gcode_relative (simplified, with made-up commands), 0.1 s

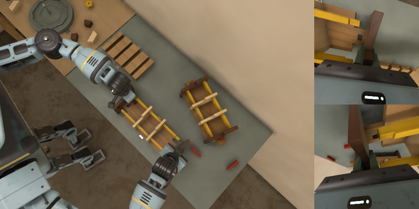R 562 -447 101, 53 9 -84, -17 99 -1, 16. L 503 -99 103, 1 0 -100, -17 98 0, 16. Base. Camera 453 -418 1137, 14 19 -97, 81 -59 0

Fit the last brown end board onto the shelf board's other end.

T1 G91 G1 X-1.1 Y4.6 Z-0.2 A0.0 B0.0 C0.0 S0.8
T2 G91 G1 X0.8 Y-5.0 Z0.1 A0.0 B0.0 C0.0 S0.2
